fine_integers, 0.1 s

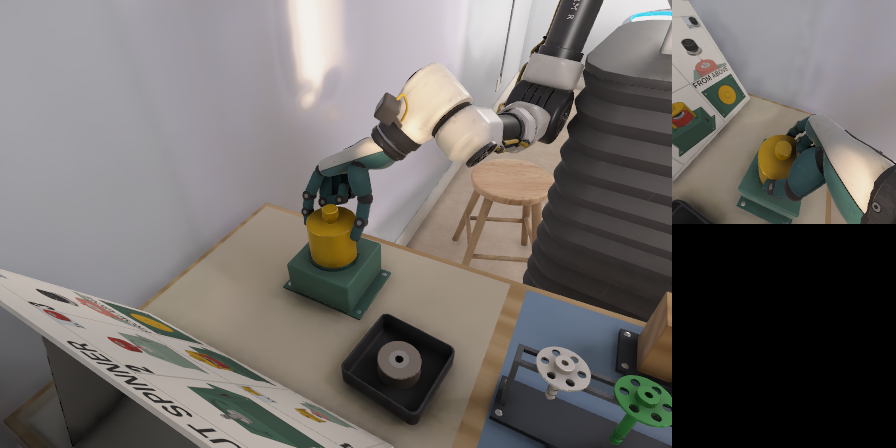R 525 -342 119, 46 9 -88, 19 -98 0, 44, tips 18 7 124, 15 88 125, 6 45 63, -11 43 56, -22 42 51. Base. Camera 861 -9 486, -57 -55 -61, -65 76 -8
52528,-34181,11850,-29928,-2823,-7514,4440,1798,721,12441,1460,8848,12537,602,4474,6315,-1051,4310,5582,-2225,4229,5063,0,0,0

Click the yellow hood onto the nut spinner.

52540,-34209,12072,-29931,-2826,-7537,2906,1949,3917,11939,1810,5634,12146,604,4478,6311,-1072,4336,5576,-2188,4229,5055,-7,-14,0
